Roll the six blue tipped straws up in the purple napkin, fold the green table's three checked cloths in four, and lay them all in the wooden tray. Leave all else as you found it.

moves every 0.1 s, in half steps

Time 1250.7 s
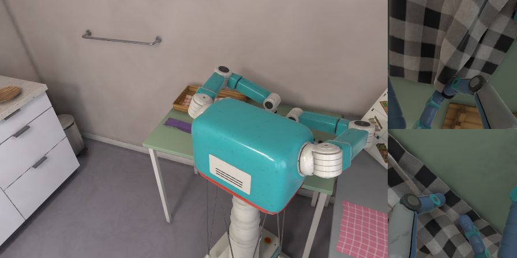C539 R602770530501600502412500548029t500479623i596500609m500521623r404500609e651705476 L581765555500600500557500418000t500495613i599500606m500483619r404500608e521691591

R498502499
R500502497
R500504497
hold
hold
R498502499
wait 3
Rt500505500m500496501
hold
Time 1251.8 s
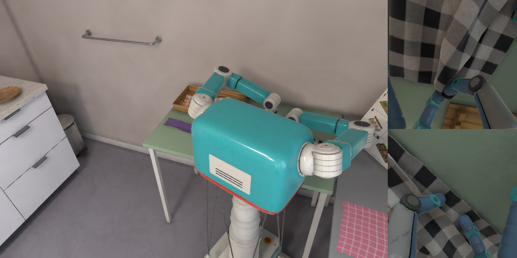C539 R602771530501600502412500548028t500479623i596500609m500521623r404500609e650705476 L581765555500600500557500418000t500495613i599500606m500483619r404500608e521691591

Rt500505500m500496500
Rt500505500m500495500
Rt500505500m500495500
Rt500505500
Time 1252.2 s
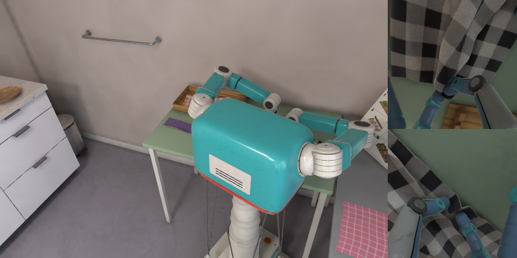C539 R602771530501600502412500548016t500486623i596500609m500515623r404500609e650705476 L581765555500600500557500418000t500495613i599500606m500483619r404500608e521691591

Rt500505500m500496500
R500504497t500505500m500496500
Rt500504500m500496500
R500502497t500504500m500496500
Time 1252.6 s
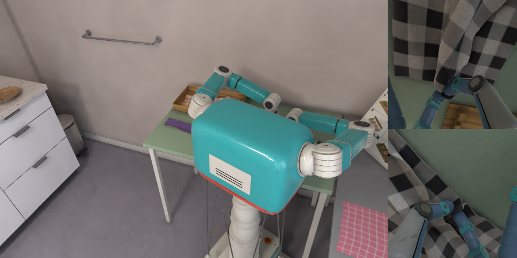C539 R602771530501600502412500548002t500494623i596500609m500509623r404500609e650706476 L581765555500600500557500418000t500495613i599500606m500483619r404500608e521691591

Rt500504501m500496501
Rt500504500m500496500
R500504497t500502499m500498499
Rt500511493i499500501m500485491r501500501
R500504497t500519487i497500503m500474482r503500503
Rt500524483i494500505m500468475r506500505
